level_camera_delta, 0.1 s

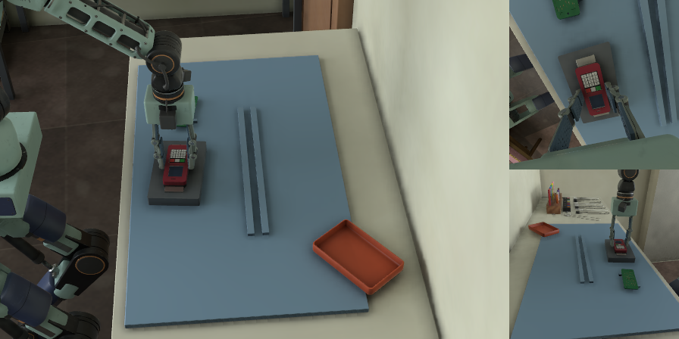R -196 1254 1326, 0 100 1, 100 0 -4, 49. Camera 1319, -2 70 72, 100 2 0

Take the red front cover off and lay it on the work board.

R500500500500500500490
